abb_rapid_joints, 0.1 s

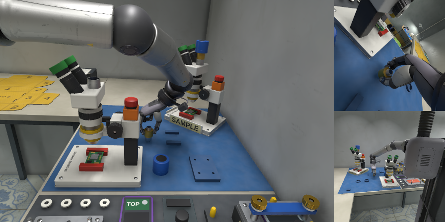R joints 92 71 50 66 -39 -78 -132, 380 -404 44, 1 0 -100, -30 95 0, 23, tips 13 22 104, 20 58 105, 5 58 105, -8 34 50. Torso joints 819. Base. Camera -232 -590 413, 89 19 -42, 24 -97 7
MoveAbsJ [92.3,71.2,50.1,66.1,-39.0,-78.0,-132.0], vmax, fine, tool0;
g_MoveTo 23.4;
Set_thumb [12.6,21.7,104.2];
Set_index [20.0,57.7,104.9];
Set_middle [5.3,57.7,104.7];
Set_ring [-8.3,34.0,49.5];
Set_torso [819.4];
Set_base [0.0,0.0,0.0];

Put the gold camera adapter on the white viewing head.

MoveAbsJ [98.3,76.4,54.5,71.5,-45.5,-83.8,-125.1], vmax, fine, tool0;
g_MoveTo 8.8;
Set_thumb [13.5,34.4,100.8];
Set_index [19.0,50.2,103.1];
Set_middle [5.1,50.6,102.4];
Set_ring [-8.3,34.5,47.9];
